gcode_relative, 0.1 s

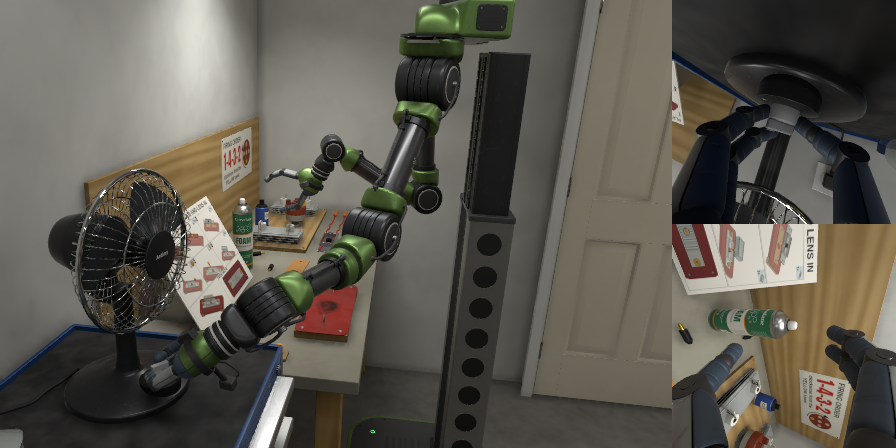R 512 -139 273, 91 0 -42, 42 0 91, 93, tips 0 -56 146, 12 54 147, -12 54 147. L 518 729 176, 78 -32 -54, 24 95 -22, 19, tips 0 19 145, 12 -22 147, -12 -13 145. Base. Camera 139 1495 700, 10 -95 -30, -99 -12 4

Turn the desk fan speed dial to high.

T1 G91 G1 X0.0 Y0.0 Z0.0 A0.0 B0.0 C0.0 S93.5
T2 G91 G1 X0.0 Y0.0 Z0.0 A0.0 B0.0 C0.0 S5.6
T2 M100 (thumb) 0.0 1.1 0.1
T2 M100 (index) 0.0 -1.1 0.1
T2 M100 (middle) 0.0 -1.2 0.0
